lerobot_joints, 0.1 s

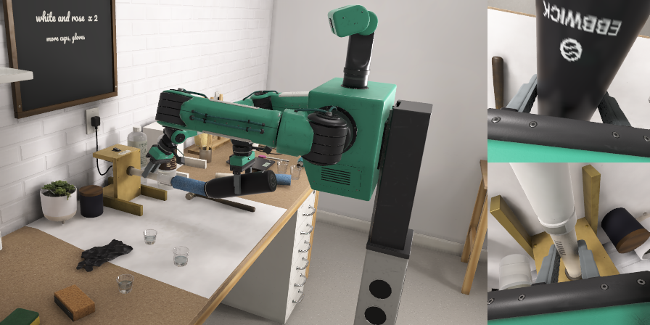R joints 80 17 -99 65 67 -48 63, 809 -47 138, 48 20 -85, 2 97 23, 25. L joints 95 11 -110 113 92 -70 99, 401 -38 178, -9 1 -100, 3 100 1, 76. Torso joints 765. Base. Camera -155 1353 796, 35 -88 -33, -92 -39 7
{"right_j1.pos": 80.1, "right_j2.pos": 16.6, "right_j3.pos": -99.0, "right_j4.pos": 64.5, "right_j5.pos": 67.4, "right_j6.pos": -48.0, "right_j7.pos": 63.0, "right_grip.pos": 23, "left_j1.pos": 94.8, "left_j2.pos": 10.5, "left_j3.pos": -109.8, "left_j4.pos": 112.8, "left_j5.pos": 92.3, "left_j6.pos": -70.5, "left_j7.pos": 98.6, "left_grip.pos": 69, "t1.pos": 764.8, "forward.pos": 0.0, "left.pos": 0.0, "turn_left.pos": 0.0}

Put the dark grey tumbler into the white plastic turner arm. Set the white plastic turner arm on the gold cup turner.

{"right_j1.pos": 80.3, "right_j2.pos": 16.7, "right_j3.pos": -99.0, "right_j4.pos": 64.9, "right_j5.pos": 67.5, "right_j6.pos": -48.5, "right_j7.pos": 63.4, "right_grip.pos": 0, "left_j1.pos": 94.7, "left_j2.pos": 9.6, "left_j3.pos": -112.0, "left_j4.pos": 114.9, "left_j5.pos": 85.9, "left_j6.pos": -69.1, "left_j7.pos": 103.4, "left_grip.pos": 60, "t1.pos": 765.2, "forward.pos": 0.2, "left.pos": 0.0, "turn_left.pos": 0.0}
